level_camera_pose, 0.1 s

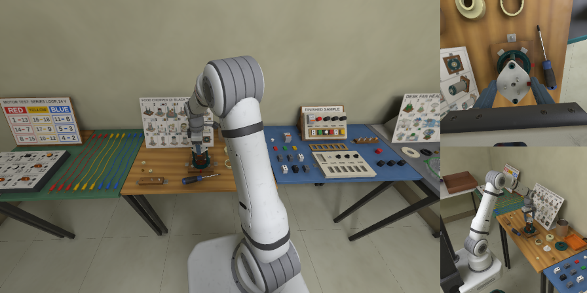R -106 573 565, 0 100 0, 3 0 -100, 62. Base. Camera 710, 0 71 71, 100 0 0
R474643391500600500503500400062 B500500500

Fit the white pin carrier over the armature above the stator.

R474644391500600500503500400052
